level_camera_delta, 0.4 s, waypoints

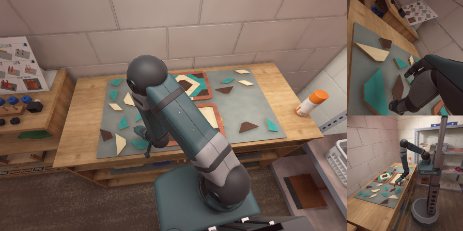R -171 814 387, -8 97 23, -79 -20 58, 43, tips 15 7 124, 15 87 126, 6 44 74. Base. Head -13 57. Camera 906, 0 84 54, 100 0 0

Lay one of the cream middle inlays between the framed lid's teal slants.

R441504491526460483499t500500500i500501500m500500500 B500500500
